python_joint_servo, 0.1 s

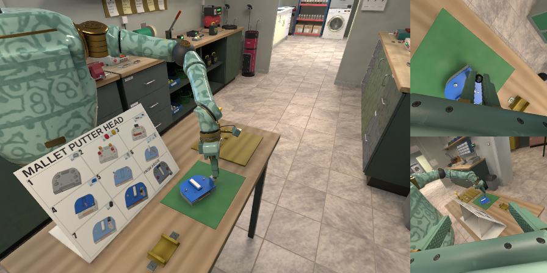R joints 4 59 27 120 -77 92 -64, 347 -283 432, 23 94 -26, 95 -28 -14, 110. L joints 76 59 -100 84 -116 56 60, 517 384 87, 28 -8 -96, 67 -70 26, 13. Torso joints 447. Base. Camera 939 -11 622, -64 53 -56, 65 76 -1
right.servo_j([0.062, 1.023, 0.479, 2.091, -1.341, 1.612, -1.119])
right.gripper.move(0.110)
left.servo_j([1.327, 1.029, -1.743, 1.466, -2.026, 0.984, 1.039])
left.gripper.move(0.013)
torso.move(0.447)
base.move(0.000, 0.000, 0.000)

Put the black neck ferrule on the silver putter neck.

right.servo_j([0.060, 1.023, 0.481, 2.091, -1.341, 1.613, -1.119])
left.servo_j([1.328, 1.030, -1.742, 1.468, -2.019, 0.991, 1.032])
left.gripper.move(0.007)
